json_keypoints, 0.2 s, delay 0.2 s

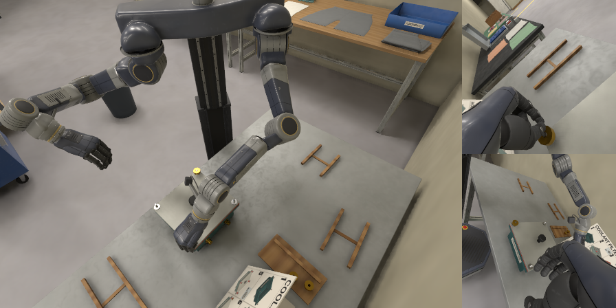R 265 -435 322, 0 -1 -100, 26 97 -1, 40, tips 15 19 124, 21 74 126, 4 74 125, -13 75 122, -28 76 109. L 531 -197 135, 2 -2 -100, -47 88 -3, 0, tips 16 -51 121, 16 -62 126, 6 -43 74, -10 -40 66, -21 -39 60. Base. Camera 856 -88 916, -64 10 -76, 22 97 -5
{"right": {"points": [265.3, -434.1, 442.1, 257.5, -463.7, 322.3, 273.1, -406.1, 321.9], "thumb": [15.0, 19.2, 124.4], "index": [21.3, 74.2, 125.6], "middle": [4.3, 73.6, 125.4], "ring": [-13.0, 74.7, 122.0], "little": [-27.6, 76.1, 109.3]}, "left": {"points": [528.2, -194.1, 255.4, 525.9, -188.0, 135.2, 535.3, -205.7, 135.8], "thumb": [15.7, -51.1, 121.0], "index": [15.7, -62.3, 126.3], "middle": [6.5, -43.3, 73.9], "ring": [-9.7, -39.8, 65.6], "little": [-21.2, -39.0, 59.7]}, "base": [0.0, 0.0, 0.000]}

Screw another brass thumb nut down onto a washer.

{"right": {"points": [266.8, -435.2, 441.5, 258.8, -464.7, 321.7, 274.5, -407.0, 321.4], "thumb": [15.2, 19.0, 124.4], "index": [21.3, 73.7, 125.6], "middle": [4.3, 73.5, 125.3], "little": [-28.0, 76.6, 109.3]}, "left": {"points": [529.5, -193.0, 257.4, 525.9, -185.4, 137.3, 535.5, -203.0, 137.5], "thumb": [15.9, -41.9, 119.8], "index": [17.8, -53.1, 121.6], "middle": [6.5, -43.3, 72.0], "ring": [-9.7, -40.3, 64.2], "little": [-21.1, -39.1, 58.4]}, "base": [0.3, 0.1, 0.000]}
